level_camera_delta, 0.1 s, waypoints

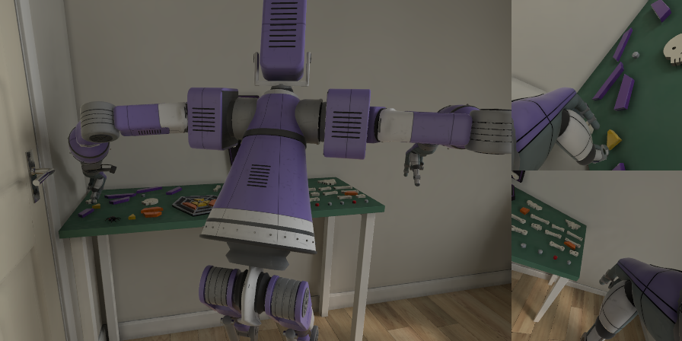R 537 308 1120, 0 100 0, 11 0 99, 72, tips 15 -12 123, 15 106 124, 6 44 74, -10 40 66. L -609 430 1230, -26 97 -3, 13 0 -99, 16, tips 15 -25 124, 15 -69 125, 6 -44 74, -10 -40 66. Base. Camera 469, 0 25 97, 100 -1 0

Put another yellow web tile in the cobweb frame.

R500500500500500500499t500500500i501500500m500500500r500500500 L504505500500502499501t500500500i500500500m500500500r500500500 B500500500
